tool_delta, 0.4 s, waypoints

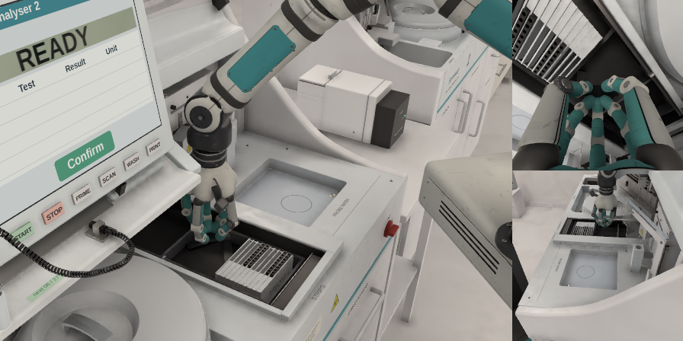R -62 716 959, 0 100 -1, -78 0 62, 13, tips 0 -26 147, 25 -11 147, 7 9 148, -4 5 148, -10 -4 148. Camera 792, 2 52 85, 100 -4 0

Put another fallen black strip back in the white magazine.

R435492489500499451487t500506497i491506496m492490493r506490493l511504493
